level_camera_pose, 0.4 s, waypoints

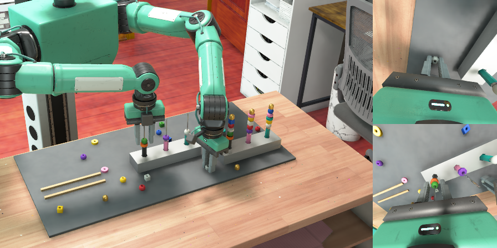R -88 929 1341, 0 100 0, 97 0 26, 29. L 110 1013 1330, 0 100 -1, -60 0 80, 19. Camera 1035, 2 54 84, 100 -4 0
R478732585500600500597500526029 L528753582500600499440500580019

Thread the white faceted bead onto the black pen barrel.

R478723585500600500597500526029 L528753582500600499440501580016
